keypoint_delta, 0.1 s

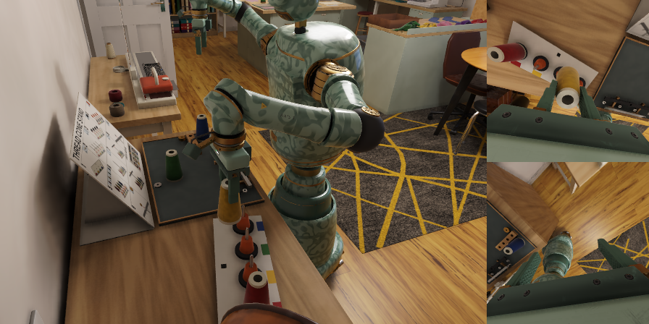R -175 371 1473, 0 100 0, 8 0 100, 110. L -28 459 592, -1 100 0, -40 -1 92, 40. Base. Camera 666, 0 54 84, 100 -1 0

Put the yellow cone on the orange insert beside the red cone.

L526500456505501491497501509 B500500500
